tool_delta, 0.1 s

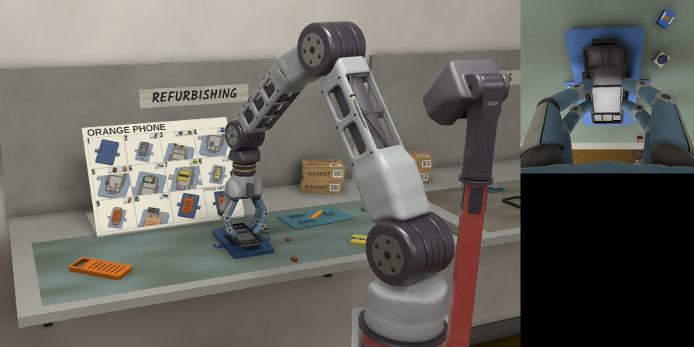R -38 621 1563, -2 100 -1, 93 2 37, 40, tips 18 -27 146, 18 29 146, -18 29 146, -18 -31 147. Base. Camera 661, 0 29 96, 100 -1 0

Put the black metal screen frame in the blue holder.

R500500504500500500485t500508498i500485496m500484496r500518496 B500500500
